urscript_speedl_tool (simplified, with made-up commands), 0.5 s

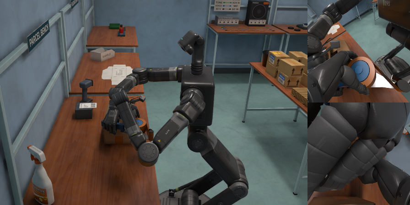R -188 891 1475, 4 100 3, -25 4 -97, 0, tips 18 57 109, 21 41 83, 4 33 79, -8 27 70, -20 35 91. L -71 811 1462, 25 97 -2, -8 0 -100, 96, tips 14 15 122, 22 -110 121, 4 -110 124, -12 -105 122, -28 -103 103. Base. Camera 1012, 1 42 91, 100 -3 0

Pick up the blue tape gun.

right: speedl(in_tool([0.000, 0.000, 0.000, 0.00, 0.00, 0.00]), a=5)
right: rq_move(254)
right: set_thumb([0.000, 0.002, -0.002])
right: set_index([0.000, 0.000, 0.000])
right: set_middle([0.000, 0.000, 0.000])
right: set_ring([0.000, 0.000, 0.000])
right: set_little([0.000, 0.000, 0.000])
left: speedl(in_tool([0.079, 0.007, 0.005, 0.00, 0.00, 0.00]), a=5)
left: rq_move(0)
left: set_thumb([0.002, 0.036, -0.022])
left: set_index([-0.001, -0.038, -0.026])
left: set_middle([0.000, -0.031, -0.025])
left: set_ring([0.000, -0.036, -0.024])
left: set_little([-0.004, -0.037, -0.032])
set_base([0.000, 0.000, 0.000])
